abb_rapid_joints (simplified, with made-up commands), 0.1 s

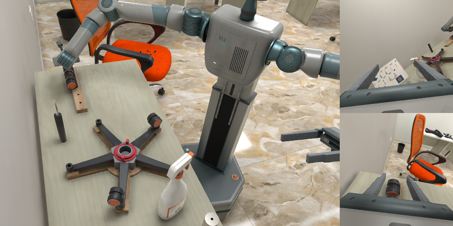R joints 88 74 -121 77 55 -98 -48, 370 -847 116, -51 -67 -54, -82 57 7, 75. L joints 28 103 -34 115 17 30 -127, 562 404 466, 68 -73 -7, -69 -60 -41, 128. Torso joints 829. Base. Camera 1264 358 1092, -64 -35 -68, -56 82 9
T_ROB_R: MoveAbsJ [87.7,74.5,-120.7,76.9,55.5,-98.4,-47.5], v10, fine, tool0;
T_ROB_R: g_MoveTo 75.0;
T_ROB_L: MoveAbsJ [28.3,103.0,-34.3,114.7,16.8,30.2,-126.8], v10, fine, tool0;
T_ROB_L: g_MoveTo 128.0;
Set_torso [829.0];
Set_base [0.0,0.0,0.0];

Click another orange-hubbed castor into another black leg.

T_ROB_R: MoveAbsJ [87.2,74.2,-120.7,76.6,55.7,-98.0,-47.3], v20, fine, tool0;
Set_base [0.0,0.1,0.0];
